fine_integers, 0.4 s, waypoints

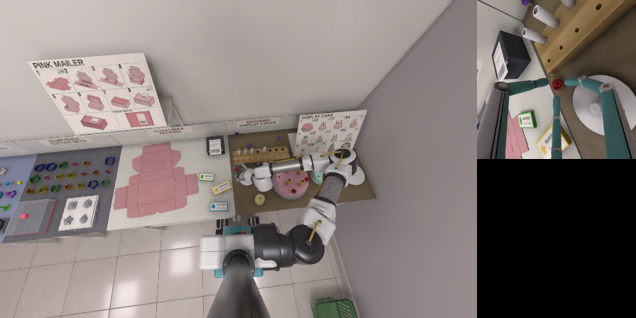R 466 -17 41, 54 43 -72, -68 -28 -67, 35, tips 0 -24 199, 21 12 200, -21 13 200. Base. Camera 48 -8 1112, 42 -1 -91, -3 -100 0
46622,-1712,4146,-20450,12681,-3281,3549,0,-2392,19945,2080,1213,19967,-2095,1255,19991,0,0,0

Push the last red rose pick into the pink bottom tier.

46401,-2081,3744,-21372,8775,-3622,3529,0,-2394,19945,2067,1254,19910,-2101,1276,19909,1,7,1
